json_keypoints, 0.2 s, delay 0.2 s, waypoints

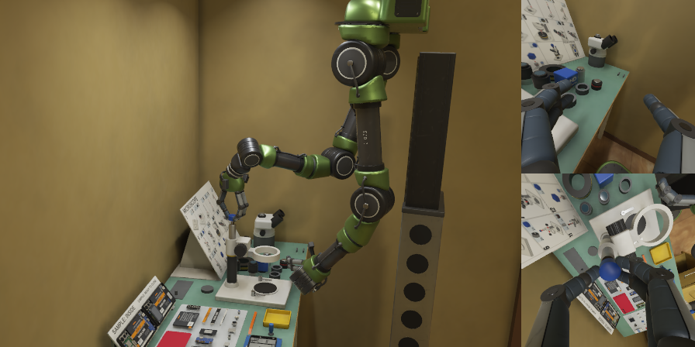R 490 97 1057, -2 0 -100, -98 21 2, 19, tips 0 -18 144, 12 18 146, -12 18 147. L 258 -30 887, 51 -85 -17, -84 -53 12, 102, tips 0 60 145, 12 -59 147, -12 -59 146. Base. Camera -105 1579 1591, 31 -92 -23, -95 -32 3
{"right": {"points": [492.4, 96.5, 1177.3, 508.3, 92.4, 1056.9, 470.7, 100.6, 1057.8], "thumb": [0.0, -17.7, 143.9], "index": [11.5, 18.1, 146.3], "middle": [-11.5, 17.8, 146.5]}, "left": {"points": [197.5, 71.2, 907.9, 206.8, -62.4, 894.3, 309.4, 1.8, 880.2], "thumb": [0.0, 60.3, 145.0], "index": [11.5, -58.6, 146.8], "middle": [-11.5, -58.7, 146.5]}, "base": [0.0, 0.0, 0.000]}

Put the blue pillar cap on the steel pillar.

{"right": {"points": [496.3, 95.9, 1176.2, 502.2, 93.7, 1055.7, 478.4, 99.0, 1056.9], "thumb": [0.0, 13.4, 126.8], "index": [11.5, -10.7, 132.4], "middle": [-11.5, -12.2, 131.6]}, "left": {"points": [197.7, 71.5, 908.2, 207.2, -61.9, 894.3, 309.4, 2.0, 880.1], "thumb": [0.0, 60.3, 144.9], "index": [11.5, -57.7, 146.6], "middle": [-11.5, -57.8, 146.3]}, "base": [0.6, -0.3, 0.000]}
